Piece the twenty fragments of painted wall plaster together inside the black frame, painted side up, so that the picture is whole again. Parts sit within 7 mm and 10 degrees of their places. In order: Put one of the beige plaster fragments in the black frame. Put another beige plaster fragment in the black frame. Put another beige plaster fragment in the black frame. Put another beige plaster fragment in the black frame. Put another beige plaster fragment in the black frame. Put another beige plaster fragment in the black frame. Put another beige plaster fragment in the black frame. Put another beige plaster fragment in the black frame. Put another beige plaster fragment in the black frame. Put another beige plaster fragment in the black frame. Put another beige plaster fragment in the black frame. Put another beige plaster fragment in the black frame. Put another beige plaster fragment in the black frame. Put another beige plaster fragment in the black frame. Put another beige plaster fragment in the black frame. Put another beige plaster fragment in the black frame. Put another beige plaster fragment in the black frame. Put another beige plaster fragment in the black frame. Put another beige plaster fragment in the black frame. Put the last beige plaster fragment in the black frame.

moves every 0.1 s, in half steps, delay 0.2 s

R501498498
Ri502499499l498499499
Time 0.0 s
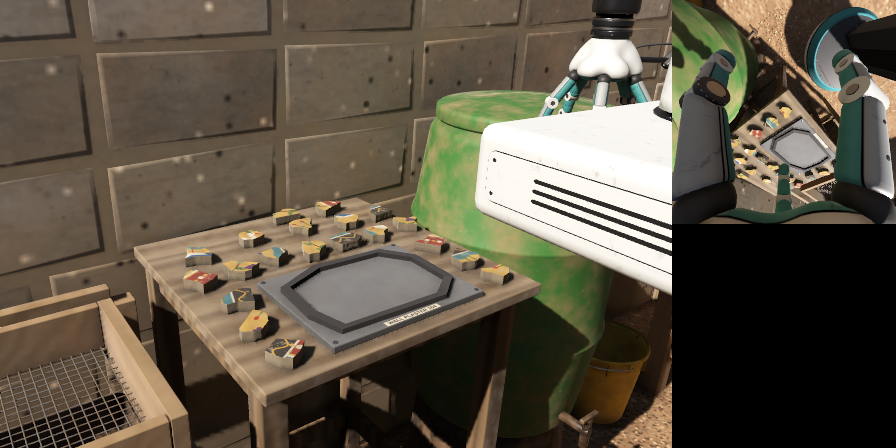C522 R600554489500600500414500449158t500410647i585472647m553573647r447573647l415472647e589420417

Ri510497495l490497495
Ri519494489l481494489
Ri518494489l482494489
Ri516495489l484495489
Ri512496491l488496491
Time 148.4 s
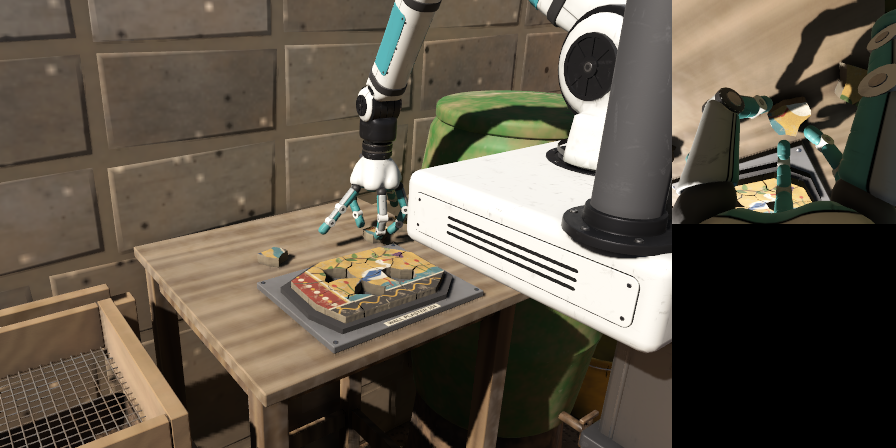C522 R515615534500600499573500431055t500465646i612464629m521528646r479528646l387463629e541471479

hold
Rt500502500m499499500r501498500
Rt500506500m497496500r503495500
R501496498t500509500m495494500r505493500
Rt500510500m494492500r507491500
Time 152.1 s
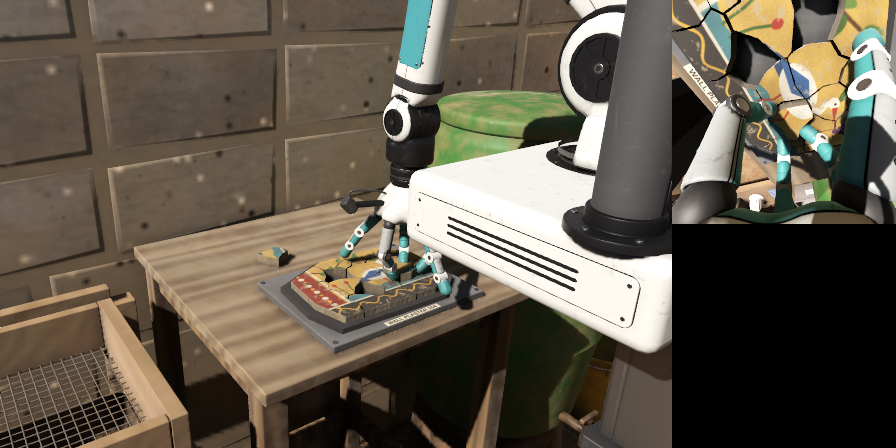C522 R524609477501600500566500575040t500473647i602467638m517524647r484522647l397467637e540449455

R503500499t500502499m499498499r501499499l498499499
R503502499t500499500m499500500r500499500l499500500
Rm500501500r500501500
Rm501501500r499501500
R502496501t500499500m501501500
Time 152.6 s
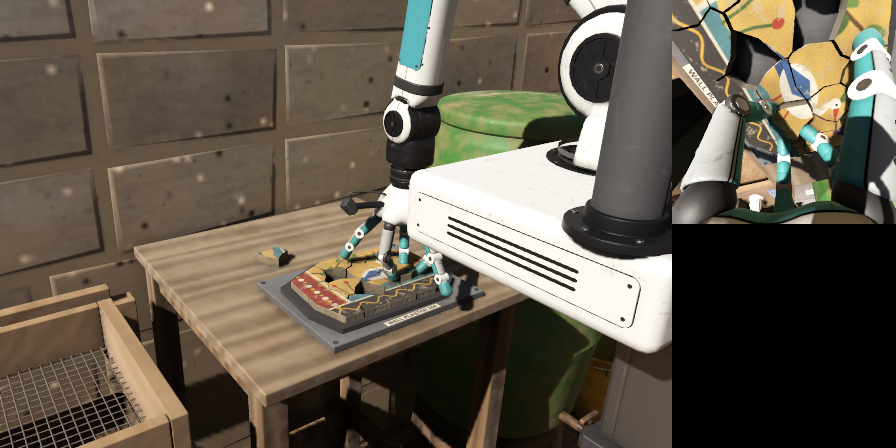C522 R524610477501600500566500575042t500471647i602467638m517524647r483523647l396467637e540449456

R502492501t500497500i503499498m502502500r498502500l498499498
R503486499t500494500i507498495m503504500r497505500l494498495
R503480503i508497494r497504500l492497493
R506482525499498502500i507498494m501502500l493497494
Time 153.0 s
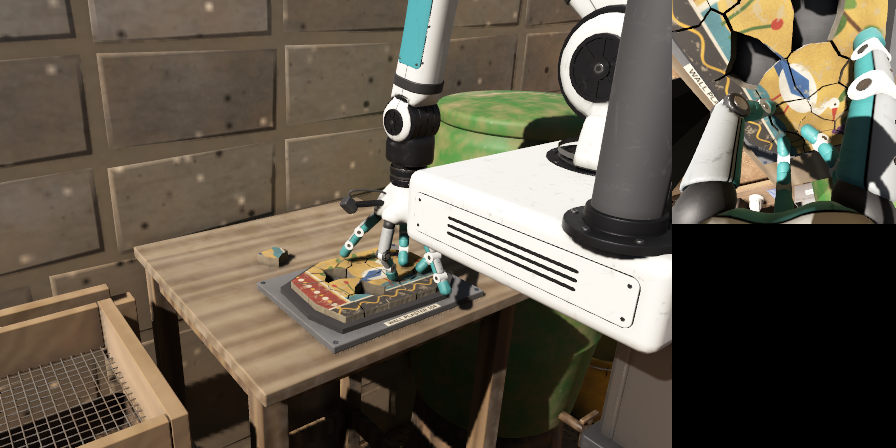C522 R524609477500600500566500575047t500468647i605466636m519526647r482525647l397467638e541448455

R510488552499496502500l493497494
R514494578500496500500i502499498l494498494
R514496597500494500500i502499498l496499496
R516498606500494500500
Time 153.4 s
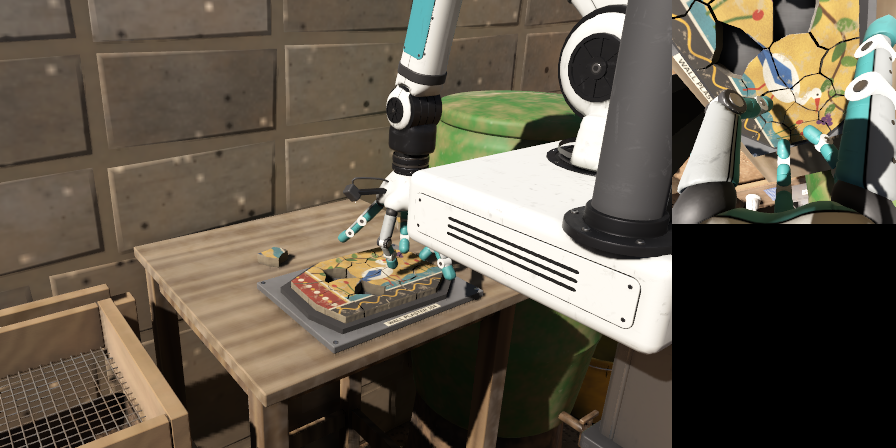C522 R526606488500600500565500576053t500465647i609465633m520528647r480528647l389464631e545448457

R517498609502494501500i503499497
R518498607503492499500i504499496
R516498606501492498500
R516498606500494500500
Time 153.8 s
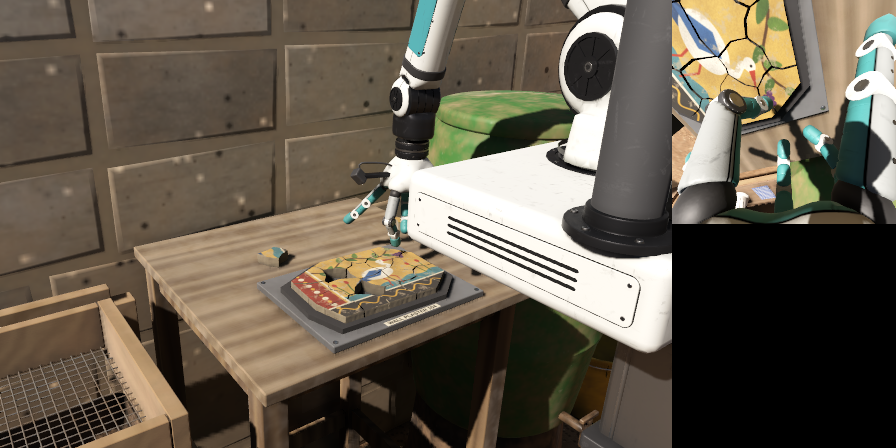C522 R529606511500600500561500580053t500465647i610464632m520528647r480528647l387463629e549453466

R516498606502494501500
R516498606502494501500
R515502602502494501500
R514512585502494501500
